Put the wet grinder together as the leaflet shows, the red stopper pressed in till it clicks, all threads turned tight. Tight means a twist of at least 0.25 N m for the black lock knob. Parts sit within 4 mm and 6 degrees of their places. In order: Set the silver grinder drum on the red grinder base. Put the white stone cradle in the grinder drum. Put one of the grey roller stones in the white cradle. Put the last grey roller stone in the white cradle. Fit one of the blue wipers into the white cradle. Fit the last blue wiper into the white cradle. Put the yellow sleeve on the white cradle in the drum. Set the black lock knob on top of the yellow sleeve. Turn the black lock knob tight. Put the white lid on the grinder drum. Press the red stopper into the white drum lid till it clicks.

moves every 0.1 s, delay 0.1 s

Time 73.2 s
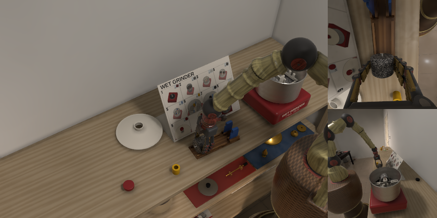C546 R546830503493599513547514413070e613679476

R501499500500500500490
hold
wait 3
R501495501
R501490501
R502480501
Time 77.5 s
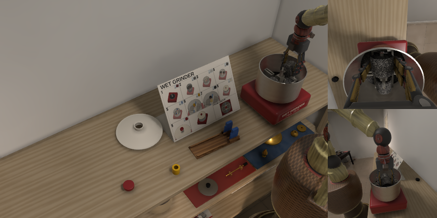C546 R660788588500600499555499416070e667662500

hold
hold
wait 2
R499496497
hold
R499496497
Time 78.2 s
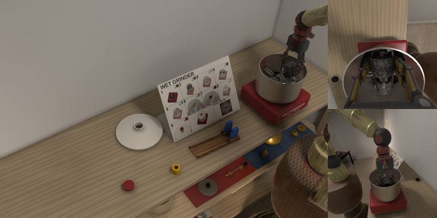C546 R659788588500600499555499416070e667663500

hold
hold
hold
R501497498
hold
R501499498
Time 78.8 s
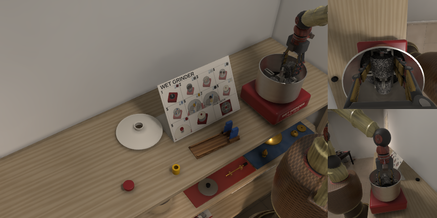C546 R659788588500600499555499416070e667662500

R500501498
R500502498
R500502498
R500502498
R500502498
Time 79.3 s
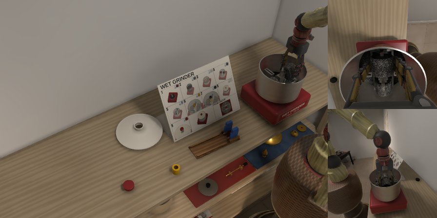C546 R659791588500600499555499416070e667663501

R500501499
R500502499
R500502498
R500502498
R500501499
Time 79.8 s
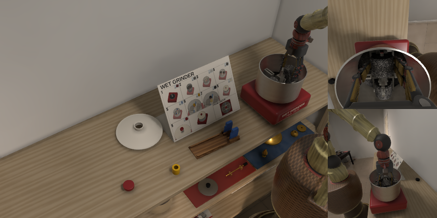C546 R659794588500600499555499416070e667664503

R500501499
R500502498
R500502498
R501502498
R501502498
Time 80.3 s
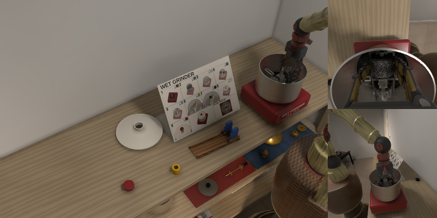C546 R659796588500600499555499416070e667665504

R500502498
R500502499
R500502499
R500502498
R500500498
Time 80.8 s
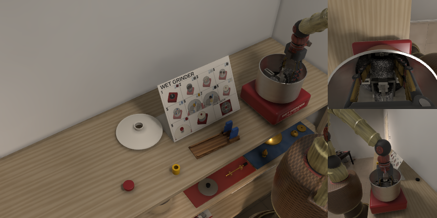C546 R659800588500600499555499416070e667666506

hold
hold
R500500498500500500514
hold
hold
hold
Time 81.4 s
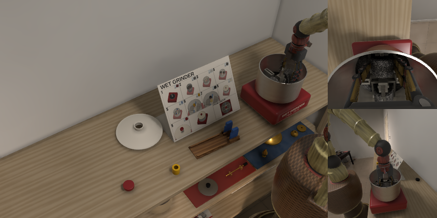C546 R659800588500600499555500416070e667666506

hold
hold
hold
hold
hold
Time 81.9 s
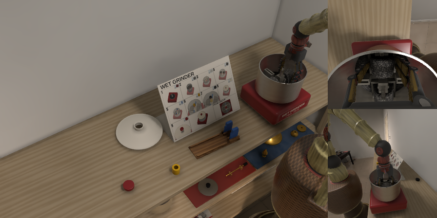C546 R659800588500600499555499416084e667666506

hold
R500492499
R500484498
R500472498
R499464497
R495456494502501500500
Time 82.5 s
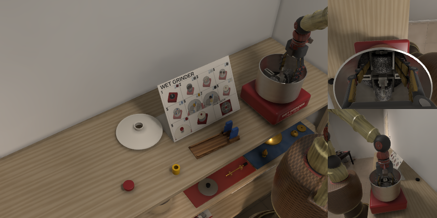C546 R659792588500600500555500416084e667664503

R489453489504502501460
R481456481506503501460
R474462474508503502460
R465473467510503503500
R459482461511503505500
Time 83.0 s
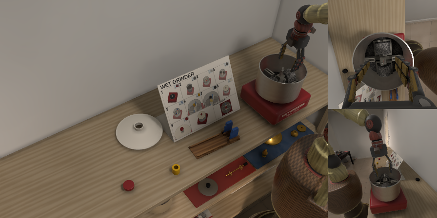C546 R650771579499599511551510414084e667656482

R455490457511502507460
R453495455509502508460
R453502455505501508462
R454508457502500508500
R456517459497499506500
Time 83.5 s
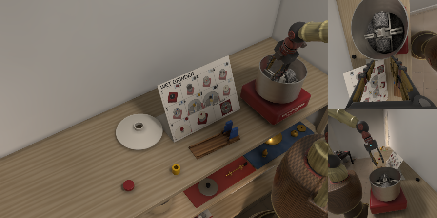C546 R625768556489595528545530416045e673654455

R458523459493499503500
R459530460490499500500
R460535461489498498500
R462538461488498496500
R464538462488499495500
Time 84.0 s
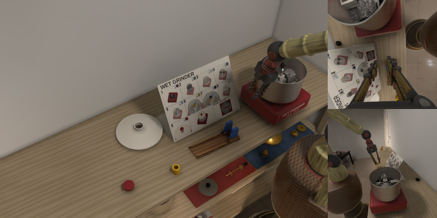C546 R603783535489598516546519413030e670655460

R467538466490499495500
R472536470492499495500
R479532477494499495500
R486527483495500497500
R493520491497500499500
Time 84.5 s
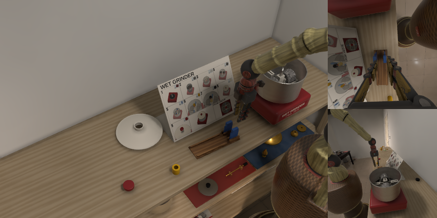C546 R587802520500600502548502412030e651660474

R498513496
R500507499
hold
R501500500
R501499500
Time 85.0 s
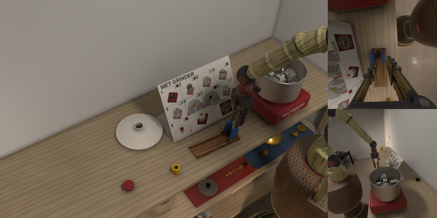C546 R586808518500600500548500412030e645662477

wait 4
R503499502
hold
hold
hold
R502502499
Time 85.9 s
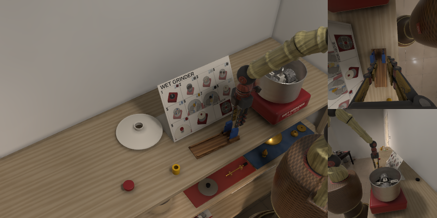C546 R586808518500600500548500412030e645662477

R502508499
R502516499500499500500
R502522499
R503524499
R503522499500500500471
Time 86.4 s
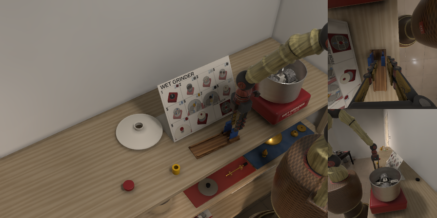C546 R586816518501600500549499413030e641665480

R502515499
R501508499
R501502500
hold
hold
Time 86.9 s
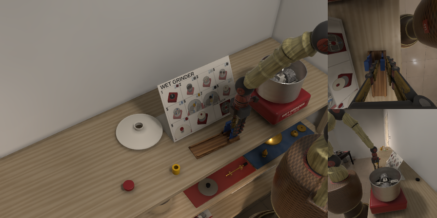C546 R586822518500600500549500413019e636668483

hold
hold
R501495500
R502490500
R503482501
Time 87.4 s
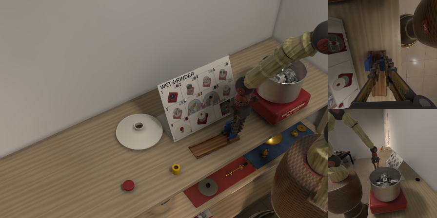C546 R586821518500600500549500413013e637668483

R504474504500502501500
R507464509501506502500
R511457515502509503500
R515451522504513505500
R518449528505517506500
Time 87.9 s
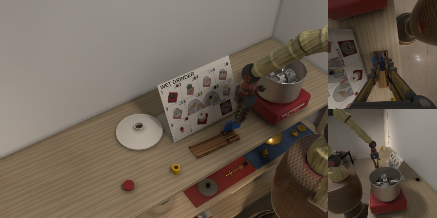C546 R590804522496600502540504408013e648661477

R522449533505520507500
R524450537506522508500
R526451539507523508500
R527451539507523507500
R527452540506523507500
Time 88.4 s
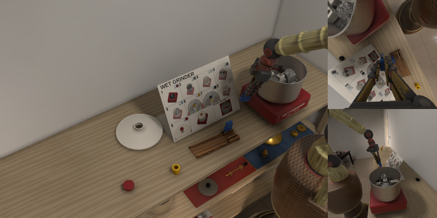C546 R601778541485597516501517401013e667655463

R527454541505523506500
R529460543502523504500
R530468546498524502500
R532479548494526500500
R534488551491527498500
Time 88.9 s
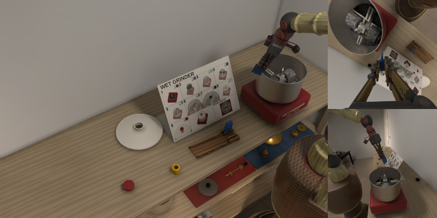C546 R616758563486596525459517411013e671653458

R536502550489526497500
R535514548488525497500
R531525542488522497500
R526531535490518497500
R520533526492513497500
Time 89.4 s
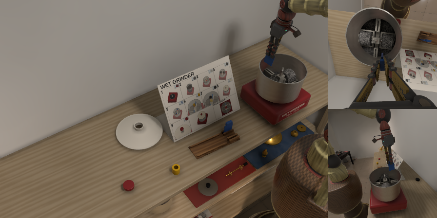C546 R632763587497600507424502435013e663656486

R514531517495509498500
R508526509498506499500
R504519503499503499500
R502511500
R500505499
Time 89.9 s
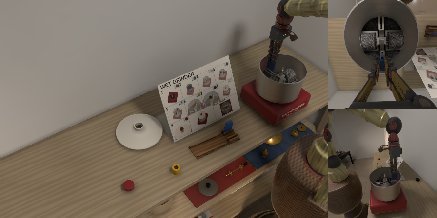C546 R638778595500600499417500445013e660663503

R500502499
hold
hold
hold
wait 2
R499498497
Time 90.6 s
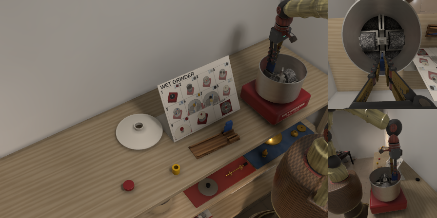C546 R638779595500600499417500444013e660663504

R498498496
R499498497
hold
hold
hold
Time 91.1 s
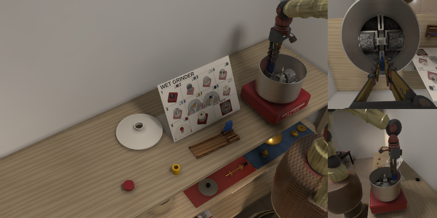C546 R638779594501600499417500444013e660663503

hold
R501500498500501501500
R501502498
R501503498
R500503498
R500503498
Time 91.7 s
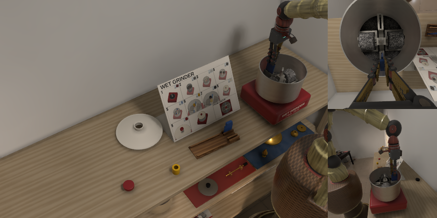C546 R638780594500600499416499445013e660663504

R500503498
R500504498
R500504498
R499504498500500500500
R499503498
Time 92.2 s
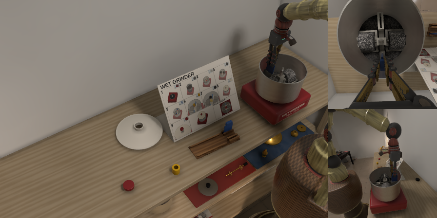C546 R638783595500600499416500445013e660664505

R500504498
R500504498
R500503498
R500503498
R500503498
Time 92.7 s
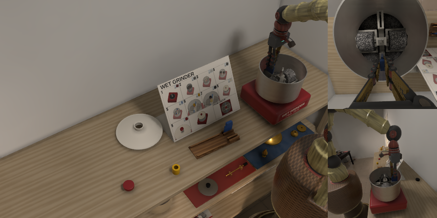C546 R638785595500600499416500445013e659665506

R500503498
R500502498
R500501498
hold
hold
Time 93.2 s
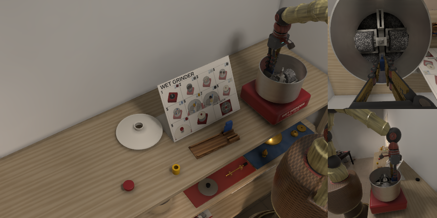C546 R638787594500600499416500445013e659665507

R500499498500500500513
hold
hold
hold
R500498499
hold
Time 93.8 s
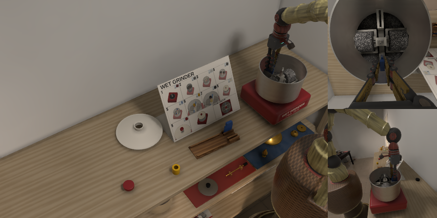C546 R638788594501600499416500445019e659666507

hold
hold
hold
hold
R500492498
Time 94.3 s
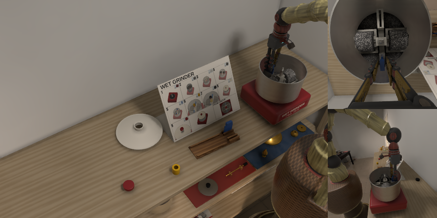C546 R638787595500600499416500445026e659666507

R500485498
R499476498501499501500
R498469495501498501500
R493465490503495501500
R487466484505492501504
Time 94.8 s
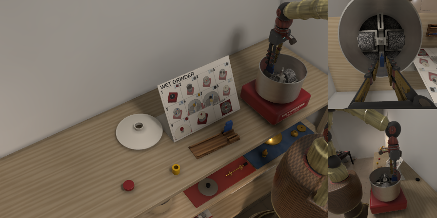C546 R637779594500600500417500444026e660663502

R479471475508487501500
R472478468511482502500
R466489461513476503500
R462498456514473503500
R460508455512472502500
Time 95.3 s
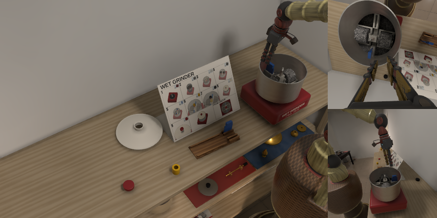C546 R625767580494598516436509424030e663656480

R460514455509472501500
R462521457505472499500
R464526458501472496500
R465532458496472494500
R465535458493473492500
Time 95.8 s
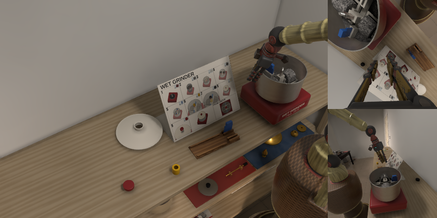C546 R604775557484596525482522404030e666655466

R467537459492473490500
R468536461491474490500
R472535465491477491500
R477534470493480493500
R483530477494484495500
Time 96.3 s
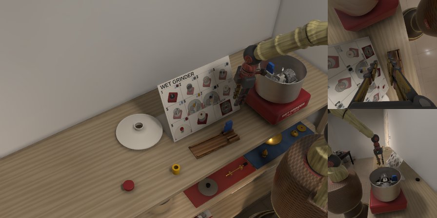C546 R586794536494600507531508405030e650659477

R489525483496489496500
R495518491497494498500
R499512496
R501506500499499501500
R501502500
